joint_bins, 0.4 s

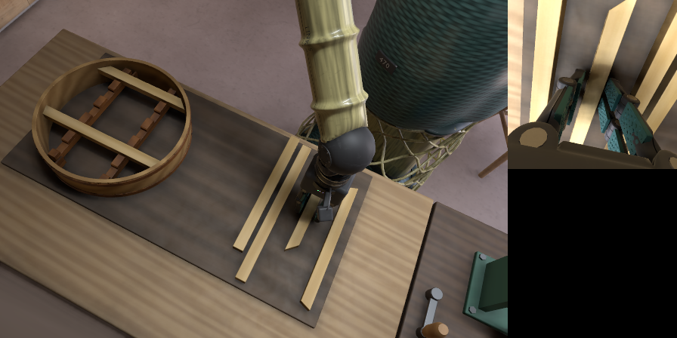R joints 135 -2 52 114 -49 -45 52, 526 179 32, 0 0 -100, 50 -87 0, 31. Torso joints 487. Camera 860 334 768, -33 -34 -88, -83 54 10

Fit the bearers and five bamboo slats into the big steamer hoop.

129 129 129 128 130 126 127 0 128
